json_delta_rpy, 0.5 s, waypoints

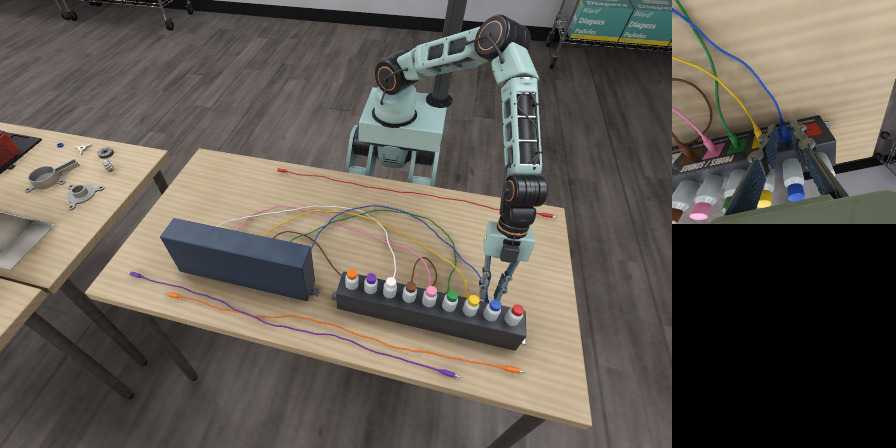R 580 344 77, 29 1 -96, -3 100 0, 22. Base. Camera 1171 133 936, -63 -19 -75, -26 96 -3

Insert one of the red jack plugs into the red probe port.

{"arm": {"position": {"x": -81.4, "y": 34.6, "z": 19.8}, "rotation": {"roll": 0.1, "pitch": -0.3, "yaw": 19.7}}, "base": {"forward": -0.4, "left": 0.3, "turn_left": 0.0}}
